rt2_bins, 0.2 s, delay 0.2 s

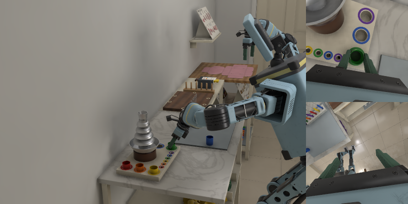R 387 -302 1196, 0 1 -100, 0 -100 -1, 110. L 521 411 850, 47 15 -87, 29 -96 0, 39. Base. Camera -383 1779 1676, 56 -76 -34, -81 -58 -4

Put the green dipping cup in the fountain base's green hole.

0 128 128 128 128 128 128 0 128 129 128 127 130 128 178 128 128 128
